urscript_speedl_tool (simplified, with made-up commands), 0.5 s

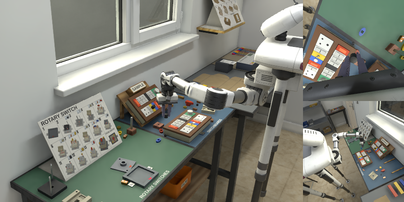R 105 836 1635, -1 100 0, -97 -1 -24, 21. Base. Camera 971, 1 42 91, 100 -3 0

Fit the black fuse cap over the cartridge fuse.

speedl(in_tool([0.008, -0.216, 0.002, -0.01, 0.01, 0.06]), a=5)
rq_move(254)
set_base([0.000, 0.000, 0.000])
